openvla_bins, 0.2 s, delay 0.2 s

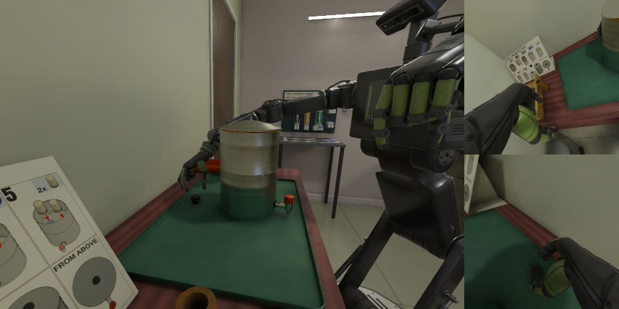R -136 120 767, 13 97 -19, -98 9 -18, 50, tips 15 15 124, 23 79 125, 6 79 125, -10 40 66, -22 39 59. L 249 -22 293, -1 97 23, 99 -1 11, 40, tips 15 -9 124, 14 -85 126, 6 -43 74, -10 -40 66, -21 -39 60. Base. Camera 359, 1 -97 -23

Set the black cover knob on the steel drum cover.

128 130 128 128 128 128 131 128 128 128 128 128 128 128 128 128 128 128 128 128 128 128 128 128 128 128 128 128 105 128 128 128 128 128 128 128 128 128 128 128 128 128 128 128 128 128 128
